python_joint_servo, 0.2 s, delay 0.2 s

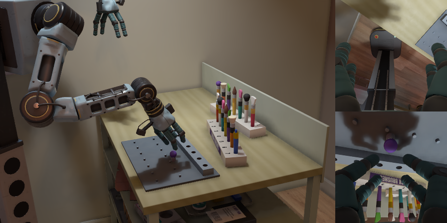R joints -40 6 46 126 37 -70 -104, 263 -488 80, 44 -15 -88, 31 95 0, 33, tips 19 -24 131, 19 24 131, -19 24 131, -19 -23 131. L joints 108 3 -86 83 -73 97 -9, 406 -70 390, 0 0 -100, 0 -100 0, 112, tips 19 66 131, 19 -66 131, -19 -66 131, -19 66 131. Torso joints 791. Base. Camera -635 -1209 610, 72 60 -35, 62 -78 -5
right.servo_j([-0.698, 0.101, 0.795, 2.204, 0.652, -1.230, -1.807])
right.gripper.move(0.033)
right.move_thumb(0.019, -0.024, 0.131)
right.move_index(0.019, 0.024, 0.131)
right.move_middle(-0.019, 0.024, 0.131)
right.move_ring(-0.019, -0.023, 0.131)
left.servo_j([1.883, 0.061, -1.503, 1.448, -1.270, 1.691, -0.154])
left.gripper.move(0.112)
left.move_thumb(0.019, 0.066, 0.131)
left.move_index(0.019, -0.066, 0.131)
left.move_middle(-0.019, -0.066, 0.131)
left.move_ring(-0.019, 0.066, 0.131)
torso.move(0.791)
base.move(0.000, 0.000, 0.000)

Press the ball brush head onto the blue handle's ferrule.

right.servo_j([-0.672, 0.103, 0.750, 2.109, 0.627, -1.152, -1.833])
right.gripper.move(0.030)
right.move_thumb(0.019, -0.023, 0.131)
right.move_index(0.019, 0.023, 0.131)
right.move_middle(-0.019, 0.024, 0.130)
right.move_ring(-0.019, -0.024, 0.131)
left.servo_j([1.883, 0.062, -1.503, 1.450, -1.270, 1.691, -0.153])
